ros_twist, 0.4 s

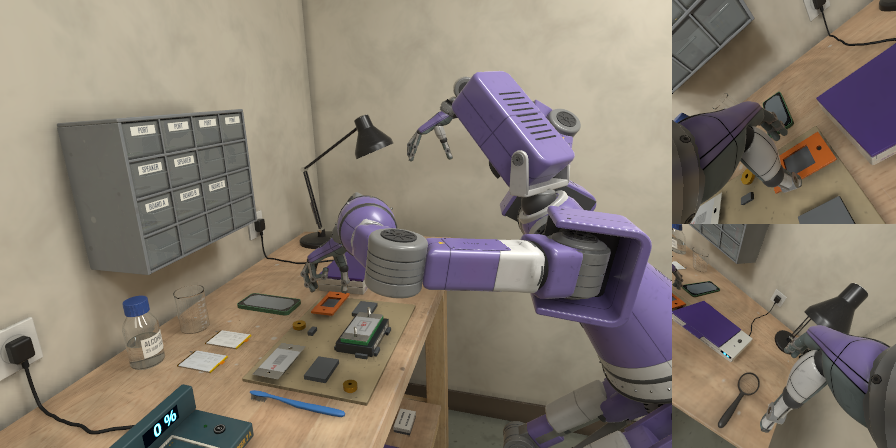R 377 -423 313, 0 0 -100, 100 0 0, 96, tips 15 -12 123, 21 106 124, 4 106 125, -13 107 122. L 586 35 64, -1 0 -100, -100 10 1, 65, tips 15 -8 125, 24 -88 125, 6 -88 125, -10 -40 65. Base. Camera 248 986 497, 30 -92 -26, -96 -29 -8

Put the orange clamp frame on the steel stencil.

right_twist: {linear: {x: 0.000, y: 0.000, z: 0.000}, angular: {x: 0.00, y: 0.00, z: 0.00}}
right_gripper: {position: 0.096}
right_thumb: {thumb_x: 0.000, thumb_y: 0.000, thumb_z: 0.000}
right_index: {index_x: 0.000, index_y: 0.000, index_z: 0.000}
right_middle: {middle_x: 0.000, middle_y: 0.000, middle_z: 0.000}
right_ring: {ring_x: 0.000, ring_y: 0.000, ring_z: 0.000}
left_twist: {linear: {x: 0.001, y: 0.001, z: -0.012}, angular: {x: 0.00, y: 0.00, z: 0.00}}
left_gripper: {position: 0.067}
left_thumb: {thumb_x: 0.000, thumb_y: 0.013, thumb_z: 0.000}
left_index: {index_x: 0.000, index_y: -0.003, index_z: 0.000}
left_middle: {middle_x: 0.000, middle_y: -0.007, middle_z: 0.000}
left_ring: {ring_x: 0.000, ring_y: 0.000, ring_z: 0.006}
cmd_vel: {linear: {x: 0.000, y: 0.000}, angular: {z: 0.000}}
